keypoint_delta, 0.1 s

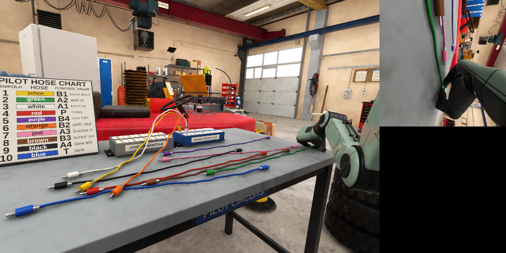R 618 244 905, 65 62 44, -54 -3 84, 3, tips 22 40 128, 24 69 131, 8 54 76, -14 52 68. Camera 1100, 1 18 98, 100 -4 0

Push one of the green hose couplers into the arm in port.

R497489501497501503502501495t502519489i504481488m500500500r500499500
